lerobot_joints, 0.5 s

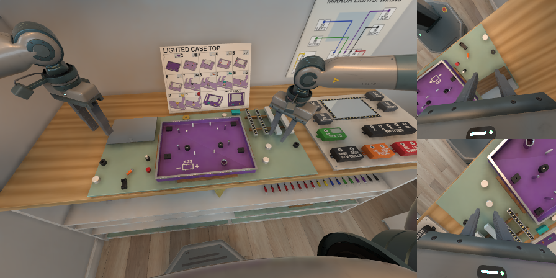R joints 106 62 -115 120 -89 76 -71, 505 -345 83, 0 1 -100, 80 61 0, 40. L joints 100 52 -93 112 97 -92 32, 554 284 173, 0 0 -100, 47 88 0, 50. Torso joints 654. Base. Camera 131 -12 574, 63 -10 -77, -15 -99 0
{"right_j1.pos": 106.2, "right_j2.pos": 61.8, "right_j3.pos": -115.2, "right_j4.pos": 120.3, "right_j5.pos": -88.8, "right_j6.pos": 76.4, "right_j7.pos": -70.6, "right_grip.pos": 31, "left_j1.pos": 99.6, "left_j2.pos": 52.3, "left_j3.pos": -92.8, "left_j4.pos": 112.2, "left_j5.pos": 97.3, "left_j6.pos": -92.3, "left_j7.pos": 31.6, "left_grip.pos": 39, "t1.pos": 653.8, "forward.pos": 0.0, "left.pos": 0.0, "turn_left.pos": 0.0}

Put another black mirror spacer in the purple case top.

{"right_j1.pos": 105.2, "right_j2.pos": 72.2, "right_j3.pos": -119.1, "right_j4.pos": 115.4, "right_j5.pos": -92.2, "right_j6.pos": 74.8, "right_j7.pos": -84.9, "right_grip.pos": 31, "left_j1.pos": 99.6, "left_j2.pos": 52.2, "left_j3.pos": -92.8, "left_j4.pos": 112.0, "left_j5.pos": 97.3, "left_j6.pos": -92.3, "left_j7.pos": 31.5, "left_grip.pos": 39, "t1.pos": 653.2, "forward.pos": -0.1, "left.pos": -0.2, "turn_left.pos": 0.0}
